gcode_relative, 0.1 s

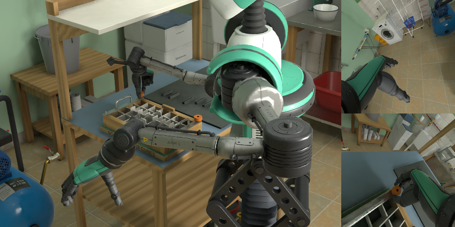R 491 -471 897, 0 1 -100, 7 -100 0, 25, tips 14 27 125, 24 67 125, 6 67 125, -10 40 60, -22 40 54. L 337 450 1068, 0 0 -100, -100 0 0, 96, tips 15 12 123, 21 -106 124, 4 -106 125, -13 -107 122, -28 -104 102. Base. Camera -85 1411 1833, 21 -86 -47, -98 -22 -3

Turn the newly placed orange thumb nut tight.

T1 G91 G1 X0.0 Y0.0 Z0.0 A0.1 B0.0 C12.4 S29.0
T1 M100 (thumb) -0.2 -1.2 0.4
T1 M100 (index) 0.1 1.1 0.1
T1 M100 (middle) 0.0 1.2 0.1
